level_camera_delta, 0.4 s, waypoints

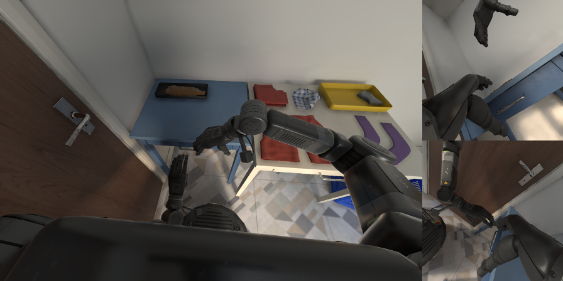R 4 470 250, 1 100 5, -100 1 5, 96, tips 15 -12 123, 21 105 125, 4 106 125, -13 106 122, -28 103 103. L -124 636 263, 7 45 89, -5 89 -45, 96, tips 15 12 123, 21 -106 124, 4 -107 125, -13 -107 122, -28 -104 102. Base. Head 5 55. Camera 1373, 0 84 54, 100 0 0

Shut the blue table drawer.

done
